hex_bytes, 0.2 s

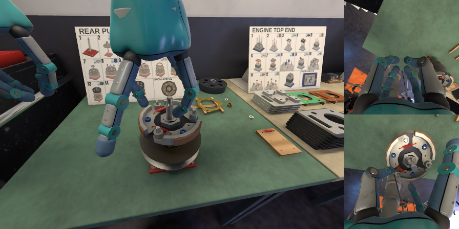R -20 101 152, 3 100 2, 90 -2 -44, 46, tips 0 -30 123, 96 0 109, 0 30 123, -96 0 108. L -226 84 175, 1 100 0, -3 0 100, 18, tips 0 15 123, 15 0 123, 0 -16 124, -15 0 123. Base. Head -9 38. Camera 271, 0 62 79, 100 0 0

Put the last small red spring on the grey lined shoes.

8738727567FD7FD7C8AE08008257FC80C8008028007EE7FD7FC800800800800800800800800DB8800800800800800800800800800800800800800800800800800
